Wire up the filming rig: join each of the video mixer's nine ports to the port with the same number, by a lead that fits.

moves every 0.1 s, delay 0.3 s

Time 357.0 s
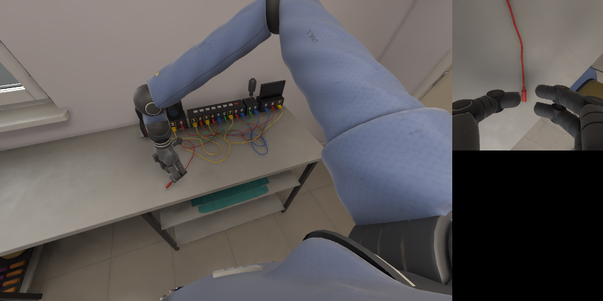C549 R437663354496600492580499440020t500478659i515521660m485521660e531524388 E481549

R500499499
hold
hold
hold
R500500499
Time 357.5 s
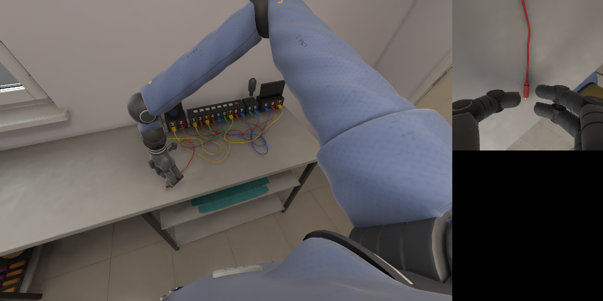C549 R435665353495600492582500443020t500478659i515521660m485521660e528525388 E481549

hold
hold
hold
R498514500
R497527501501500500500
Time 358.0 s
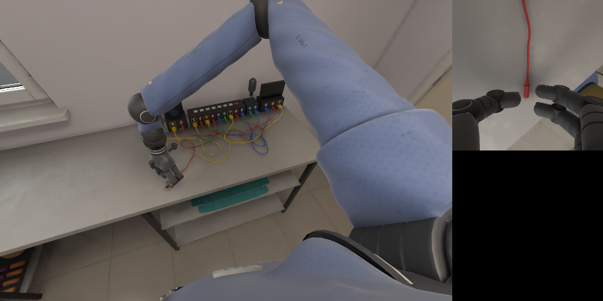C549 R435665353495600492582500443020t500478659i515521660m485521660e529525388 E481549

R498528500
R499518500
R500509499
hold
hold
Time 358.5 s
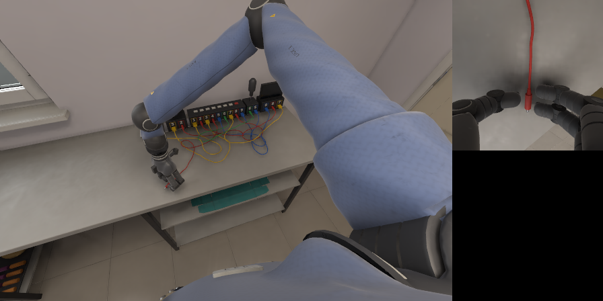C549 R435676353495600493582500443020t500478659i515521660m485521660e526533389 E481549

hold
Rt500504500i500496501m500495500
hold
Rt500504500m500495500
Rt500504500i500496501m500495500
Ri500496501m500495500
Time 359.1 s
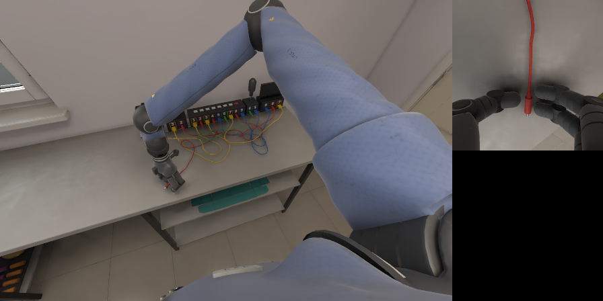C549 R435676354495600493582500443016t500480659i515518659m485519660e526533389 E481549

Rt500503500i500496501m500495500
Rt500504500i500496501m500495500
Rt500499500i500496501m500501500
Ri500496501m500501500
Rt500501499i500499500m500498499
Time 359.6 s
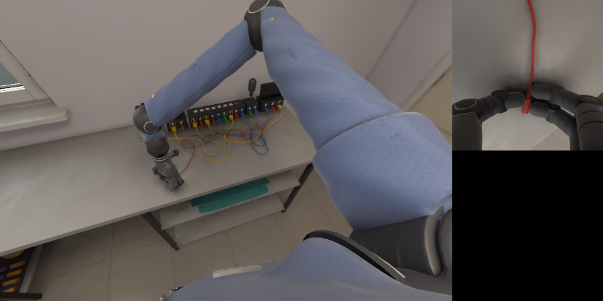C549 R435676354495600493582500443006t500485659i515513659m485513660e526533389 E481549

Rt500505498i500499499m500495498
Rt500508496i500497498m500493497
R499498498t500508496i500496498m500493497
R499495498
R499492499t500506497
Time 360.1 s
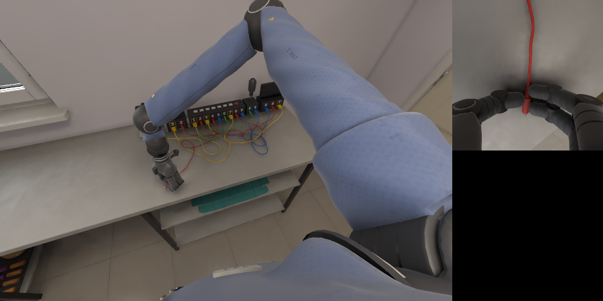C549 R435676354495600493582500443004t500485658i515511659m485512660e526533389 E481549

R500490499t500505498i500497499m500495498
R500492499t500504498
R499495499t500503499i500498499m500496498
hold
hold
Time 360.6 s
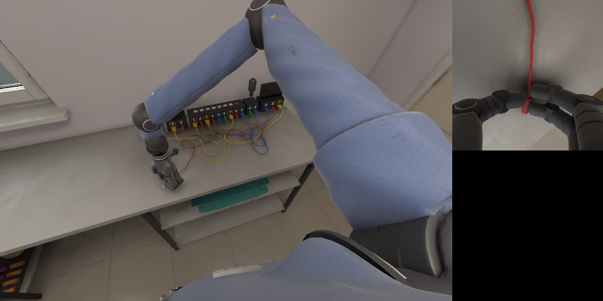C549 R435673353495600493582500443003t500486658i515511660m485512661e527531389 E481549

hold
hold
R500496498
R499492499
R497483502500504500500t500505497i500497498m500495498e503489499
R494474506501511500500i500496498e504483498
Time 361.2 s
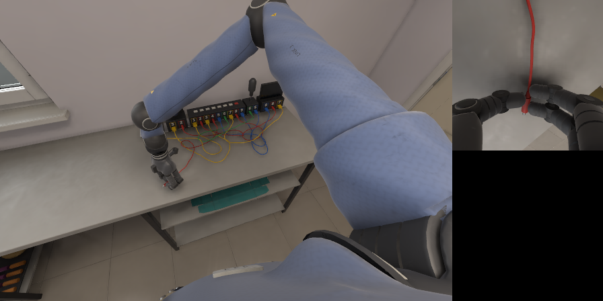C549 R435673353495600493582500443004t500486659i515512660m485511660e527531389 E481549

R489467513502524501500t500506497
R483467520503536501500i500495498m500494497
R477477529503542500500
R471490535503543500500t500507496i500495497m500493497e486507499
R469499537503543500500e476511497
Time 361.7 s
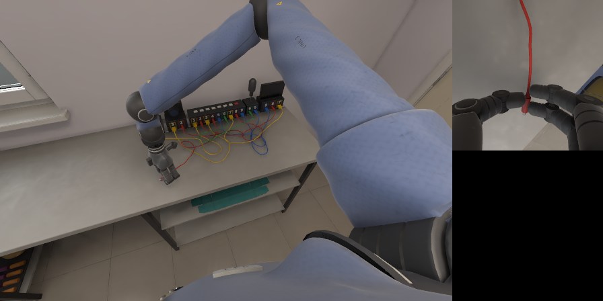C549 R431661358492600496565502424003t500486659i515511660m485511661e529524388 E481549

R469500537504543499500
R469500538504543499500
R469500537504542499500
R469501537504543498500e457510488
R470502538504542497500e449501482
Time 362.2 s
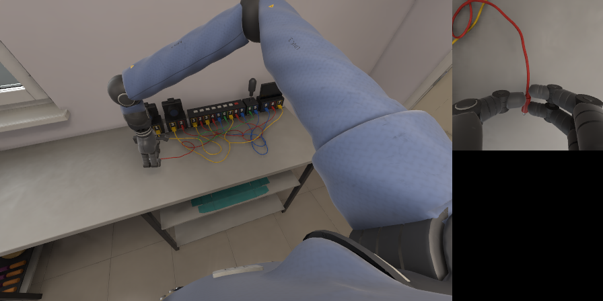C549 R416657378495600506491506401003t500486659i515511660m485511661e517530386 E481549

R473503538504541497500e449497479
R477504537503538498500e453504480
R482505536503529498500
R487507535502520499500
R489509532502510500500
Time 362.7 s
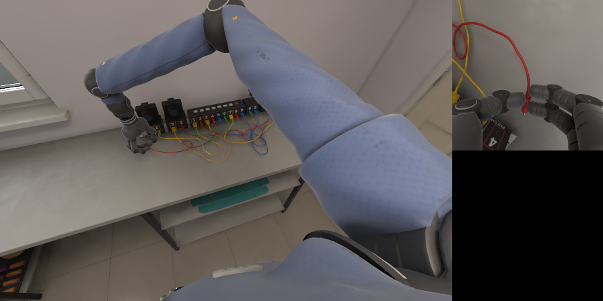C549 R402659399507599510424512436003t500486659i515511660m485511661e494532378 E481549

R491509527501503500500
R493507518
R497506510
R499503503
hold
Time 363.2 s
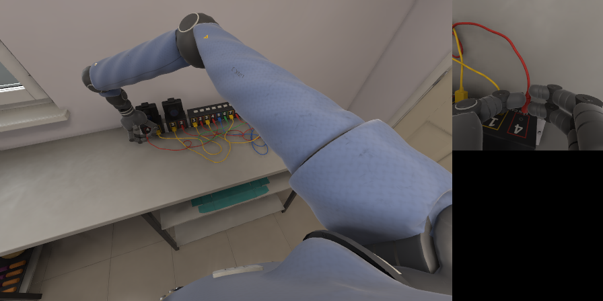C549 R396663416511599508410513458003t500486659i515511660m485511661e482541372 E481549

hold
R500499499501500500500
hold
R500500499503500500500
R502501499506501501500
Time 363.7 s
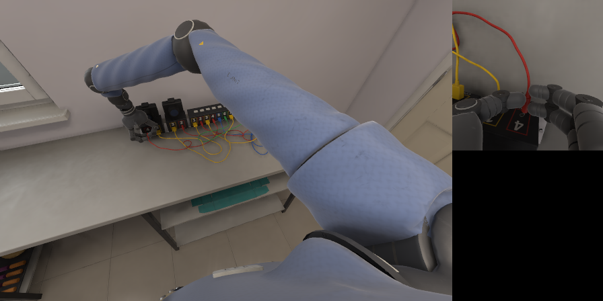C549 R395665418511599509410514458003t500486659i515511660m485511661e482542373 E481549

R502501500507501501500
R501500500
hold
hold
hold
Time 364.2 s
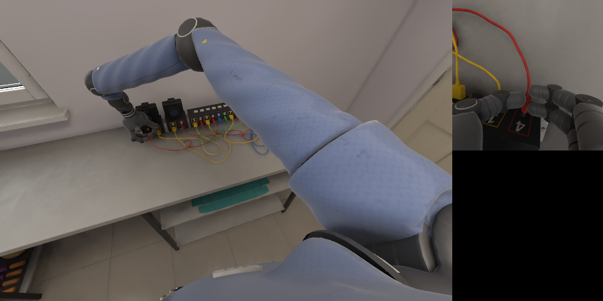C549 R396666418510598517410516460003t500486659i515511660m485511661e484541374 E481549

hold
R501499498
R502498498
R501498499
hold
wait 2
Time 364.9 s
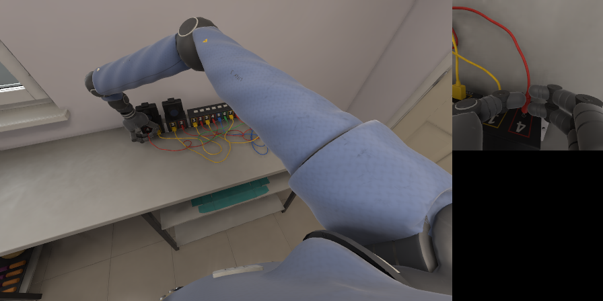C549 R396666418510598517410516460003t500486659i515511660m485511661e484540374 E481549

R499500500499500500500
R498500501
R498501503
R499502503
R499502502
R499501501
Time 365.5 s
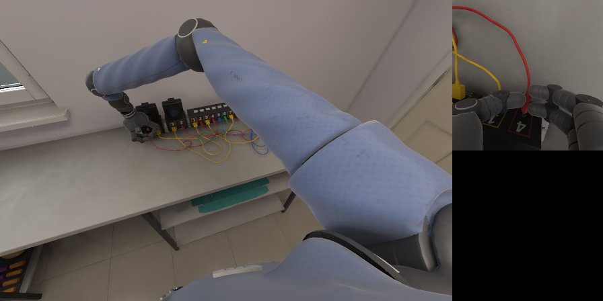C549 R396666419510598516410516459003t500486659i515511660m485511661e483542373 E481549

R499499501
R499498501
hold
hold
hold
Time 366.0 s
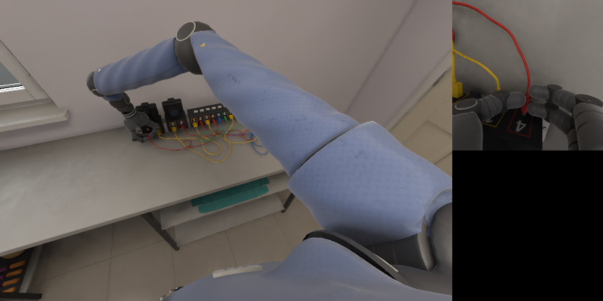C549 R395667421510598516410516460003t500486659i515511660m485511661e482543373 E481549

Rt500513492i500491495m500489493
R499498500t500520487i500485492m500483490
R499497500t500521485i500484490m500482488
Rt500522484i500484490m500481488
R499498499500500500500
R499498500i500484491e493501496
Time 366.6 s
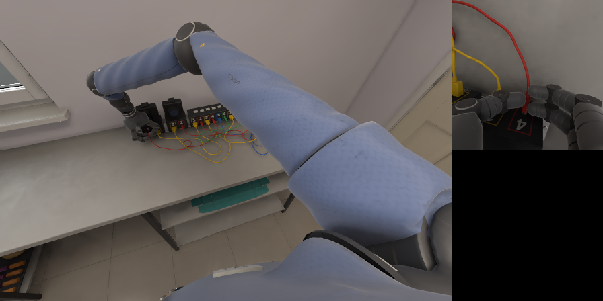C549 R395667421510598516410516460002t500486659i515509659m485511661e482543373 E481549

R498498502
R497497505
R496497507
R496497508
R497497506
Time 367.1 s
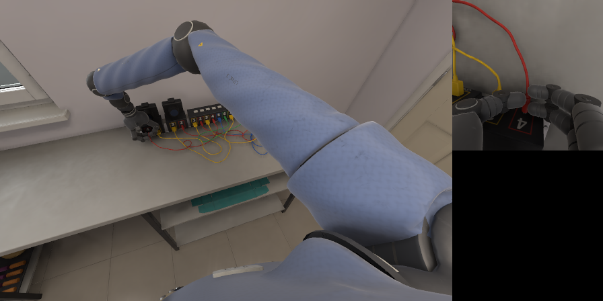C549 R395667422510598515410516460001t500486659i515509659m485511661e481542372 E481549

hold
R498496504
R499497502
R499497500
R500497499
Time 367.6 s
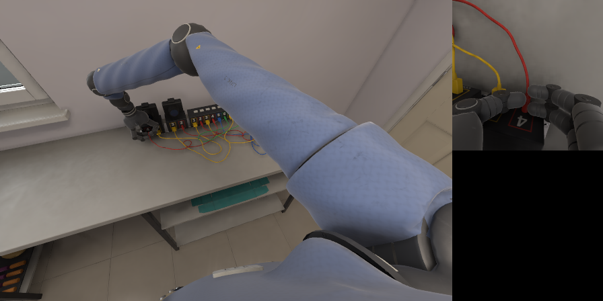C549 R394667423510598515410516460001t500486659i515509659m485511661e480543372 E481549

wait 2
R499497499t500522484
Rt500516489i500490494m500487492
Rt500503496i500502498m500499496
Rt500494499i500510501m500508499
Rt500492499i500511501m500509499
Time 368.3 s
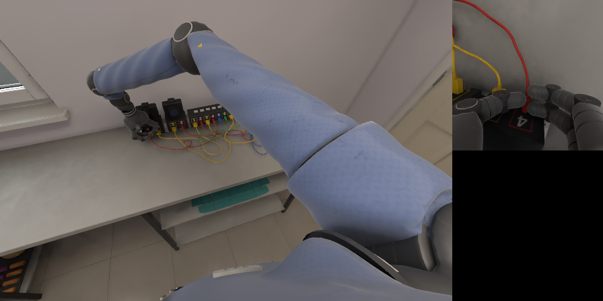C549 R395667422510598515410516460001t500486659i515509659m485511661e481542372 E481549

Rt500492501i500510502m500509501
Rt500496501i500504501m500504501
Rt500499500m500501500
Rt500501500i500499500
hold
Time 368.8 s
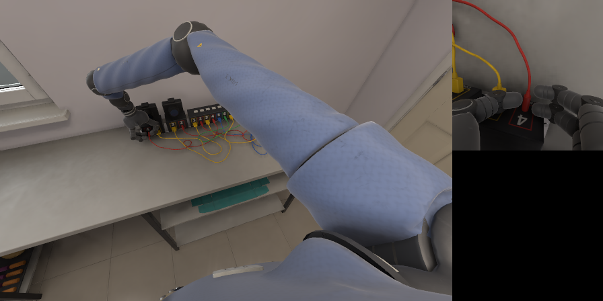C549 R395667422510598515410515460019t500479659i515520660m485520660e481542372 E481549

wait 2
R500498498
R501494497
R502488495
R504481488
R507477478
R510472470
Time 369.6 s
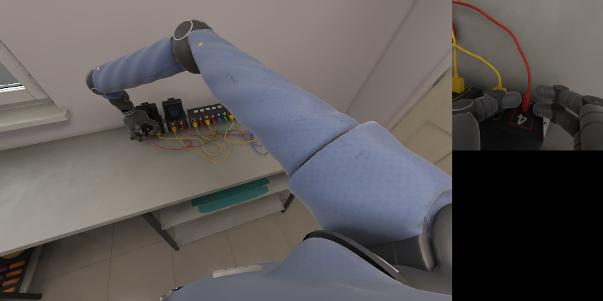C549 R395665422510598516410516460018t500479659i515520660m485520660e482540373 E481549

R510467467e512467501
R510461469e508457496
R508455474e508460495
R507452478e506459492
R507453480e504457488
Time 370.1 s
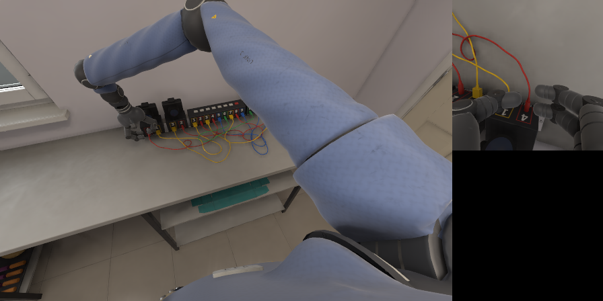C549 R399649408510598516410516460018t500479659i515520660m485520660e490523374 E481549

R506452480e506461489
R506454480e505462487
R505461482e503463485
R504469486e501473488
R502483492e499489494
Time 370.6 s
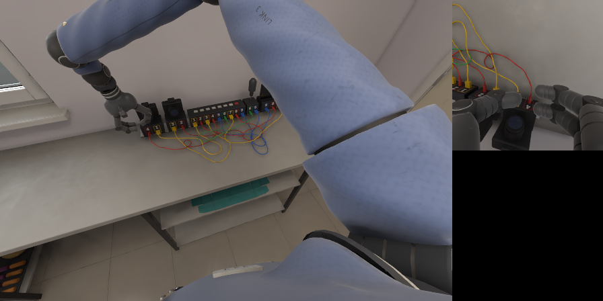C549 R403625397510598516410515459018t500479659i515520660m485520660e496500369 E481549

R500494497
R499499499
hold
hold
hold
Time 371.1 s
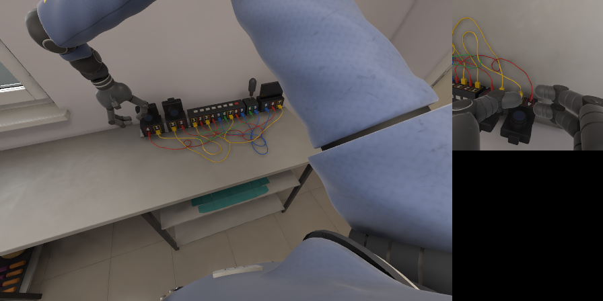C549 R405617394510598516410516459018t500479659i515520660m485520660e497492366 E481549

hold
R499499498
R499499498
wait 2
Rt500491500i500508500m500508500
Rt500489500i500511500m500511500
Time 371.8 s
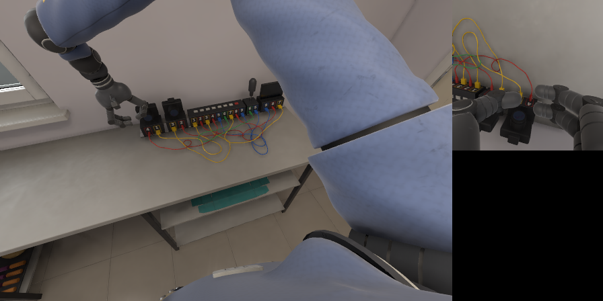C549 R404616393510598515410516459018t500479659i515520660m485520660e497492366 E481549

hold
Rm500505500
hold
hold
hold
hold
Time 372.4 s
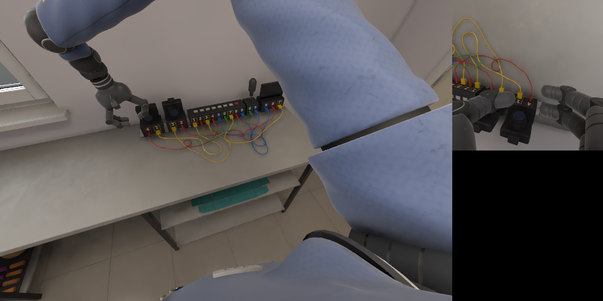C549 R404616393510598515410516459040t500468659i515530660m485530660e497492366 E481549

hold
hold
hold
hold
R499499499
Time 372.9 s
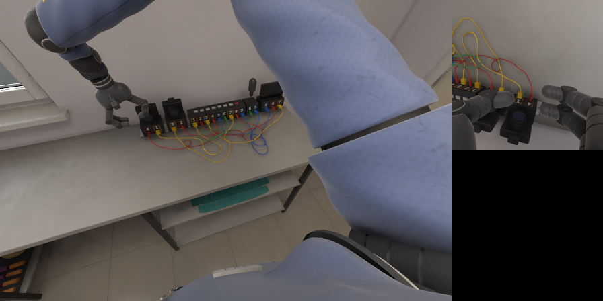C549 R404616393510598515410516459040t500468659i515531660m485530660e497492366 E481549

hold
hold
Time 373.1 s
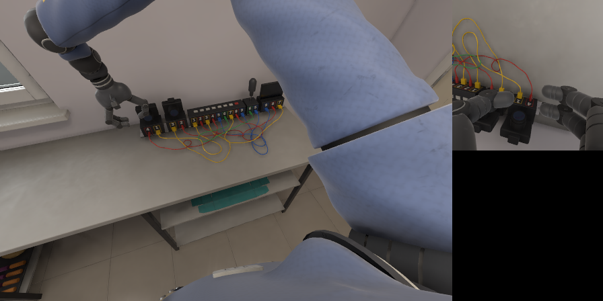C549 R404616393510598515410516459040t500468659i515531660m485530660e497492366 E481549

hold
hold
hold
hold
hold
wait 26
done
